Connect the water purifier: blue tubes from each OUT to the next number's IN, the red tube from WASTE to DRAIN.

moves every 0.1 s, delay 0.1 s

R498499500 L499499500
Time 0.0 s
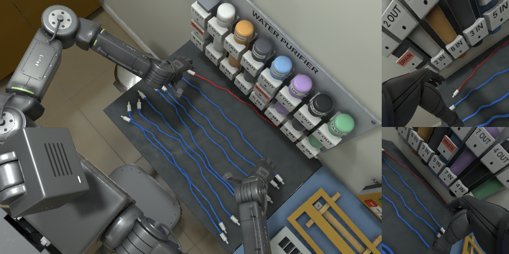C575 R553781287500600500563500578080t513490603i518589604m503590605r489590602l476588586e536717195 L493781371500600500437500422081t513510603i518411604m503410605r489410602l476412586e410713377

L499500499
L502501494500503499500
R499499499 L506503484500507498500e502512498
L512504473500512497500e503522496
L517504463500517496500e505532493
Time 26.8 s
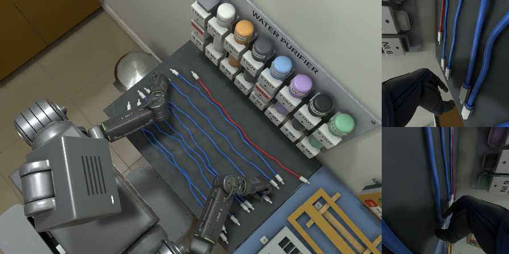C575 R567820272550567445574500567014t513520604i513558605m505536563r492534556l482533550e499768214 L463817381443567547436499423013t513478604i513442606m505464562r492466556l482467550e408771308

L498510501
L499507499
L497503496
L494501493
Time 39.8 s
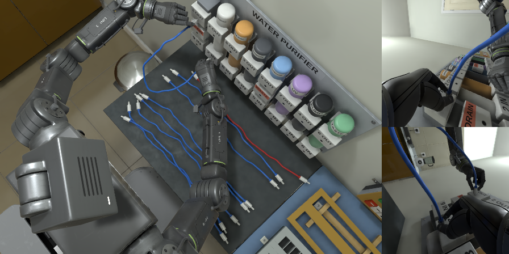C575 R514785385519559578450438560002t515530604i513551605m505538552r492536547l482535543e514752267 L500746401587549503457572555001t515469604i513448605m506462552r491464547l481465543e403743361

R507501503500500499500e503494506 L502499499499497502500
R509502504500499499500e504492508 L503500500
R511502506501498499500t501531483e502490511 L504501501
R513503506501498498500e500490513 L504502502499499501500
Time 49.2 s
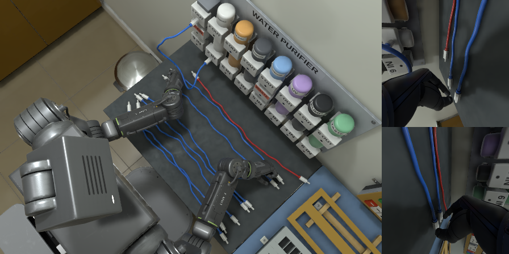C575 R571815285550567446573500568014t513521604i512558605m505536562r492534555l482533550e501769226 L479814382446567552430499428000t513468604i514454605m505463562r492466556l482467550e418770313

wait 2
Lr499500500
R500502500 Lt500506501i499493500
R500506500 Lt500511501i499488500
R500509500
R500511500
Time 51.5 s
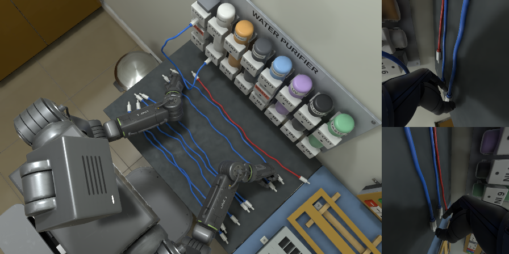C575 R572814282550567446573500568014t513521604i512558605m505536562r492534555l482533550e500769224 L480820382447567552430500428014t513479605i513442605m505463562r492466555l482467550e420770314

R499499499
hold
R499502499500501500500
R500507499500503500500
R500511500500504500500 Lr500499500
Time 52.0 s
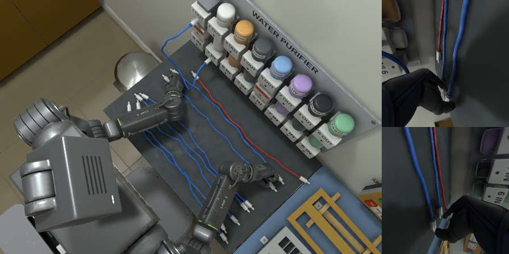C575 R572814282550567445574500568014t513521604i512558605m505536562r492534555l482533550e500769224 L479820382447567552430500428014t513479605i513442605m505463562r491467556l482467550e420770314

R500513500500504500500 L499500500
R499511499500504500500 Lr501499499
R500509499500503500500
R500505499
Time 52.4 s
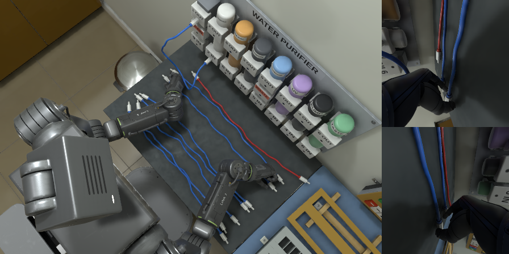C575 R572819282547567443577500563014t513521604i512558605m505536562r492534555l482533550e500769227 L479820382447567552430500428014t513479605i513442605m505463562r492466555l482467550e420770314

hold
Lr500501500
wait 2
Rt500504500i501495500 Lt500493500i500505500
hold
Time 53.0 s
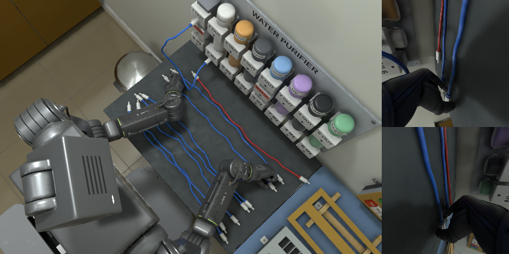C575 R572820282547567442578500563013t513521604i513558605m505536562r492534555l482533550e500769228 L479820382447567552430500428013t513478605i513443605m505463562r492466555l482467550e420770314

Ri500495500 Lt500493500i500505500
Rt500503500i500495500 Lt500494500i500506500
Rt500503500i500495500 Lt500494500i500505500
Ri501495500 Lt500496499i500504499
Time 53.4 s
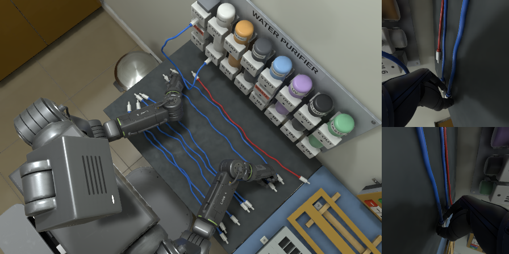C575 R572820282547567442577500563006t513525604i513552606m505536562r492534555l482533550e500769228 L479820382447567552430500428005t512472605i513447606m505463562r492466555l482467550e420770314

Rt499499500i500498499 Lt501489497i502510497m500500499r500500499l500500499
Rt500504499i501494498m500500499l500500499 Lt502484494i503515495m501500497r500500497l501500498
Rt501510497i502490496m500500497r500500498l501500498 Lt502483494i503516495
Rt502513496i502489496 Lm500500497l501500498
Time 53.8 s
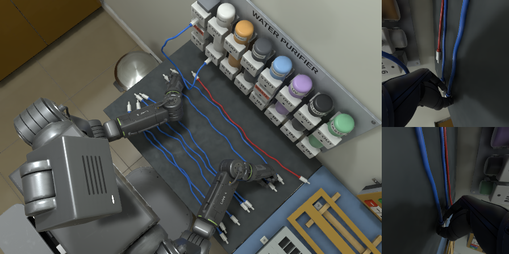C575 R572820282547567442577500563005t513525604i513549605m505536562r492534555l482533550e500769228 L479820382447567552430500428002t512470605i514448606m505463561r492466554l482467548e420770314

Rt501513496m500500497r500500498l501500498 L499499499m500500497r500500498l500500498
Ri501489496m500500497r500500498l501500498 Lr500500498
Rr500500498 L499499500
Rm500500497r500500498l500500498 Lm500500497r500500498l500500498
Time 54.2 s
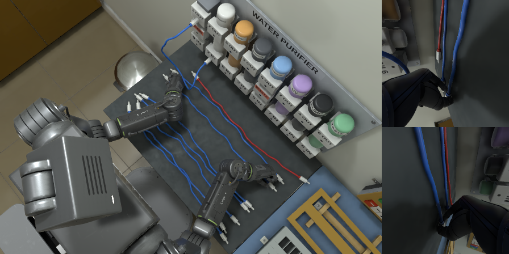C575 R572820282547567442577500563004t513526604i513549605m506537558r492534553l483533547e500769228 L479820382447567552430500428002t513470605i514448606m505463557r492467551l482467546e419770314

R499499499r500500498l500500498
hold
Rm500500498r500500498l500500498 Lm500500498r500499498l500499498
hold
R499499500
Rt502512496m500501498r500501498l500501499
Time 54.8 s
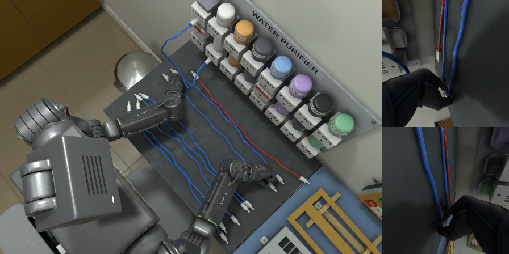C575 R572820282547567442577500563004t513526604i513549605m506537555r492534549l482533544e500769228 L479820382447567552430500428002t513470605i514448606m505463553r492466548l482466543e419770314

Lm500499499r499499499l500499500
R499498499 L499498499
R499493499 L498493498
R499486499 L496488496
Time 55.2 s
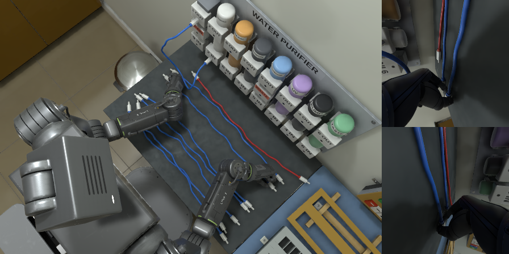C575 R572819282547567442577500563004t513527604i513549605m506538553r492535548l482534543e500769228 L479819382447567552430500428003t513470605i514448606m505462553r491465547l482465543e419770314

R498480498501500499500r499501499l500501500 L491483489501500499500
R498478498502499498500 L484482481503501497500
R497482497503498496500 L475484469504502496500e461500480
R496487497504497495500 L467488460506503495500
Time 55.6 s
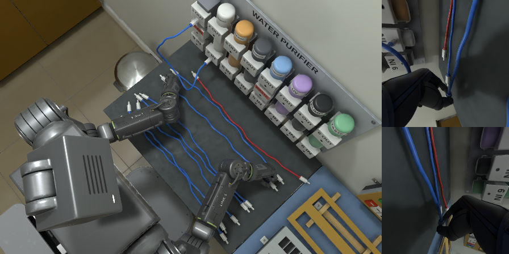C575 R572813282548567444577498564004t513527604i513549605m506538553r491536547l482535543e500769226 L476814378449567553430503429003t513470605i514448606m505462552r491465547l482465543e415771311

R496491497504496495500 L461492453506504494500
R496492496505495495500 L459492450507505493500
R494490494506493494500 L458487449508507491500
R491487491507491493500 L460480452509508489500
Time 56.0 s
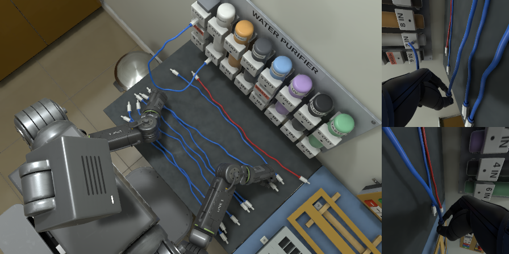C575 R571809281555567450573490567004t513527604i513549605m506538553r491536547l482535543e498769221 L463810362457567561427514433003t513470605i514448606m505462552r491465547l482465543e396769301

R487483488508487493500 L465470459510510487500e438471487
R484480486508485493500e499490452 L472462468511512486500
R481479487508483493500 L482458476511514486500
R479479491509482494500 L490458481510515486500
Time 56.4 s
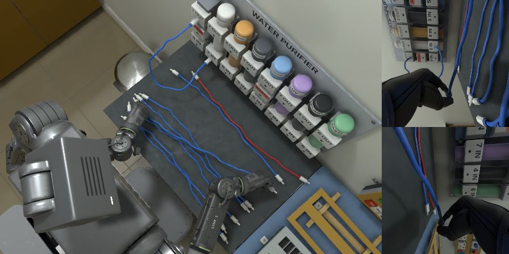C575 R566803278567566466560477576004t513527604i513549605m506538553r491536547l482535543e496768207 L451799349476564573423533446003t513470605i514448606m505462552r491465547l482465543e374759295

R476479499509480495500 L500461484509515486500
R473480506509480496500 L508465486508515487500
R470481514508479496500 L516470488507515488500
R469482519508479497500 L523474490505516489500
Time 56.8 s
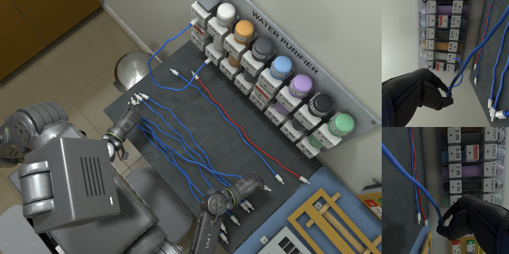C575 R558796278577564491539465585004t513527604i513549605m506538553r491536547l482535543e496762192 L452785343501558581421551465003t513470605i514448606m505462552r491465547l482465543e361750299

R469483524509479498500 L527475493504518490500
R471485528509480499500 L528475497502520491500
R473487530509481500500e509498499 L528475501501521493500
R475489531508482501500 L527475505499522494500
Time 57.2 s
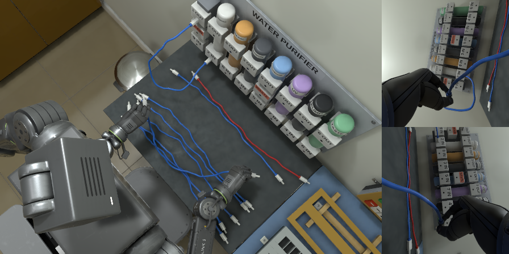C575 R546789290577561520513454588004t513527604i513549605m506538553r491536547l482535543e497759187 L464775341529553580423562487003t512470605i514448606m505462552r491465547l482465543e360748310

R478491531508483502500 L527475509498522495500
R480492531507484504500 L526476511497523496500
R482493531507485504500 L526476514497523497500
R482494531507485504500 L525477514497523498500e507481554
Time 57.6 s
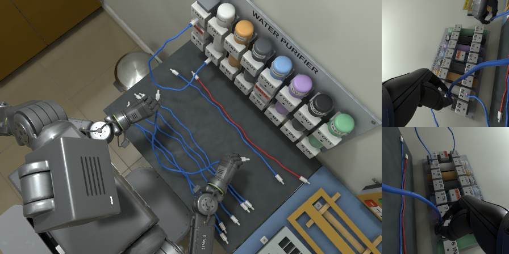C575 R539787300570561538499448585004t513527604i513549605m506538553r491536547l482535543e500760189 L473768344549553569424565504003t512470605i514448606m505462552r491465547l482465543e360746321

R483495531507486504500 L525477515497522498500e509479552
R483495531507486504500 L524477515496522498500
R483494531507486504500 L525477515496522498500
R483494530506485505500 L525477515496522498500
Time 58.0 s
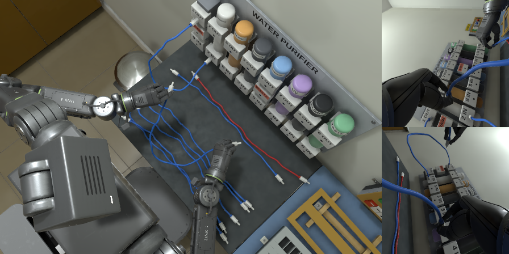C575 R532784313558560556486440578004t513527604i513549605m506538553r491536547l482535543e503762197 L484759349569555548430568523003t512470605i514448606m505462552r491465547l482465543e364737343

R484494530506485505500 L525477515496523498500
R485495531506485504500 L526477517497523498500
R487495533507484504500 L526478520497522498500
R490496535507483504500 L526480525497522498500
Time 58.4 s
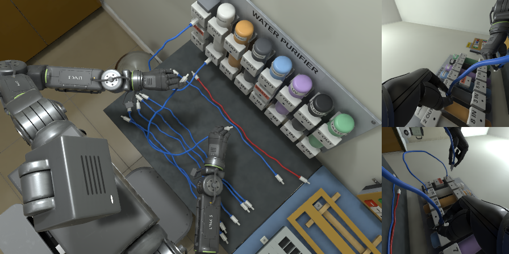C575 R526783326543557570476433570004t513527604i513549605m506538553r491536547l482535543e507764205 L494751355580554525440570539003t512470605i514448606m505462552r491465547l482465543e371737351

R498497537506481504500 L524484533497520498500
R506500539505479504500 L522488540497517499500
R516503539504480503500 L520491544498512499500
R522504537503482502500 L517494544499509499500
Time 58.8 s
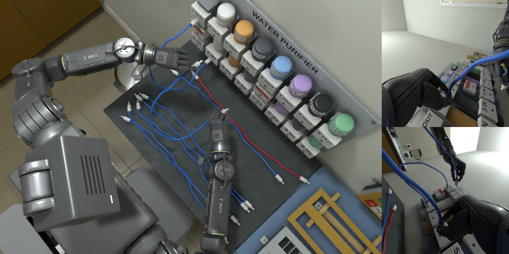C575 R526783340522554581463427558004t513527604i513549605m506538553r491536547l482535543e514765219 L503746368584554505451573548003t512470605i514448606m505462552r491465547l482465543e385743355

R523505532502486501500 L514495539500506499500
R520505527501489501500e512493543 L511495531500504499500
R515504519501493501500 L508496521500502500500t504484494r500499499
R509502512501496501500 L505497513
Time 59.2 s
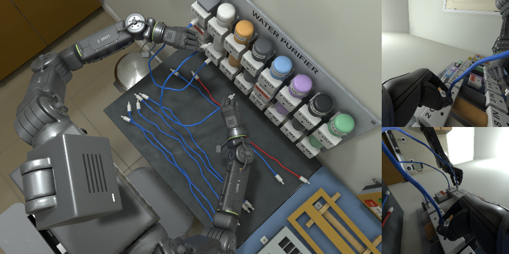C575 R533785351509552585456425550004t513527604i513549605m506538553r491536547l482535543e518762234 L507745380585553499455574550003t512470605i514448606m505462552r491465547l482465543e396744359

R505500506 L502498506
R502499502500499500500
hold
hold
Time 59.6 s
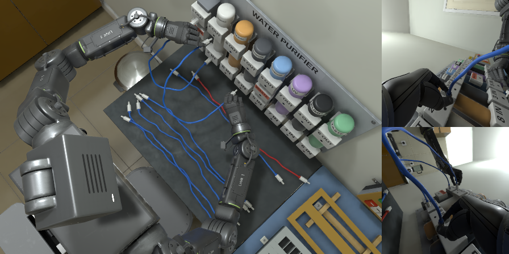C575 R535785353507552585456425549004t513527604i513549605m506538553r491536547l482535543e519762237 L508745382585553499455574551003t513470605i514448606m505462552r491464547l482465543e397743360

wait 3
L500499498
hold
hold
R500500499501502499500 L501500498501498499500
R501500500501504498500 L502500499501497498500
R502500501502505497500 L502500500502495498500
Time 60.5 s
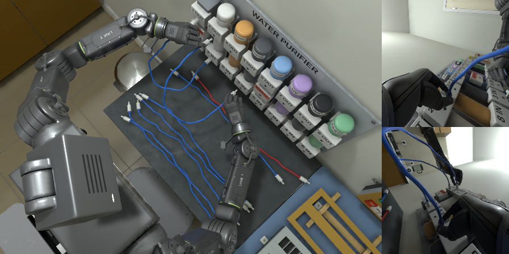C575 R535785353509551585456425549004t513527604i513549605m506538553r491536547l482535543e518762237 L508745382585552501454574550003t513470605i514448606m505462552r491464547l482465543e397744360

R503499502503506497500 L503500501502494498500
R504500503503506497500 L504500502502494498500
R504500504502505498500 L505501502502495498500
R505500503 L505500503
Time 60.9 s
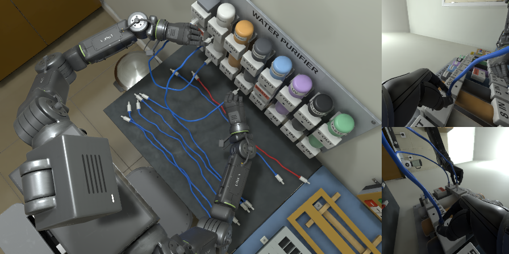C575 R536785355516548586456425550004t513527604i513549605m506538553r491536547l482535543e515763239 L510745384586550508453574549003t513470605i514448606m505462552r491464547l482465543e397745358

R504500502 L504500502
R503499501501501500500
hold
hold
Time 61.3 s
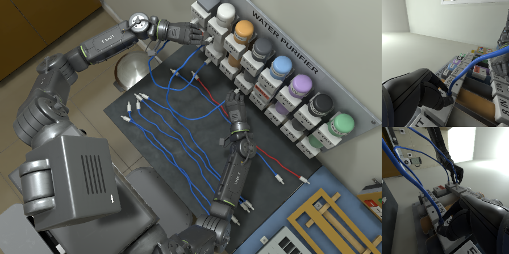C575 R537785355518547586457425550004t513527604i513549605m506538553r491536547l482535543e514763240 L510745384586550509453574549003t514470605i514448606m505462552r491464547l482465543e398746358

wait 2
R500500499
hold
R501501499
Lt501485495
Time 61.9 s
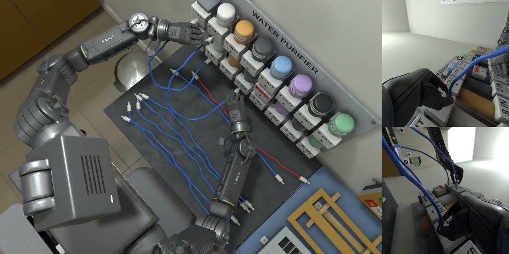C575 R538785356518547586457425550004t513527604i513549605m506538553r491536547l482535543e514763240 L511745384586550509453574549003t514470605i514448606m505462552r491464547l482465543e398746358

hold
hold
hold
L500500498
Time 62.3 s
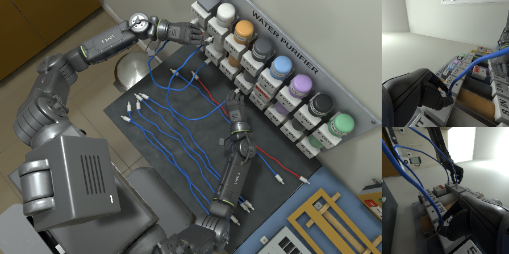C575 R538786355518547586457425550004t513527604i513549605m506538553r491536547l482535543e514763241 L510745384586550509453574549003t513470605i514448606m505462552r491464547l482465543e398746358

L498499497
L497499497
L496498497
R500499498 L497499498
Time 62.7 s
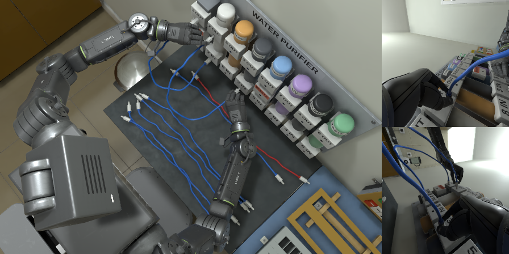C575 R538786356518547586457425550004t513527604i513549605m506538553r491536547l482535543e514763240 L510745384586550509453574549003t512470605i514448606m505462552r491464547l482465543e397746358

hold
hold
hold
L501499499
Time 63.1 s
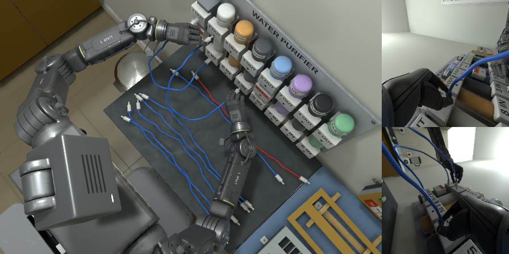C575 R538786355518547586457425550004t513527604i513549605m506538553r491536547l482535543e514763240 L509745384586550509453574549003t512470605i514448606m505462552r491464547l482465543e397746358

L502499500
L503499501
L503500501t503484494
L502500500
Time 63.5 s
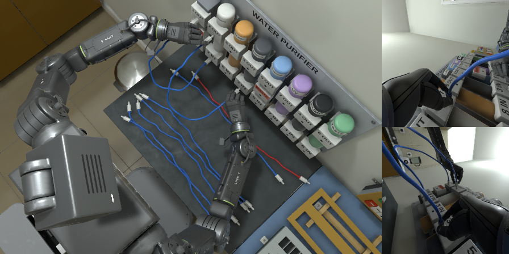C575 R538786355518547586457425550004t513527604i513549605m506538553r491536547l482535543e514763240 L510745385586550509453574549003t512470605i514448606m505462552r491464547l482465543e398746358

hold
hold
L499499497e501503497
L497499496
L497499495
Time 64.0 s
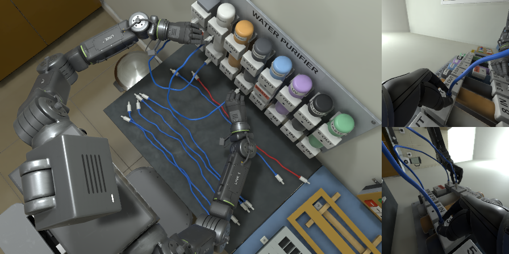C575 R538786355518547586457425550004t513527604i513549605m506538553r491536547l482535543e514763240 L510746385586550509453573549003t512470605i514448606m505462552r491464547l482465543e398746358

hold
L499499498
hold
hold
L500499499
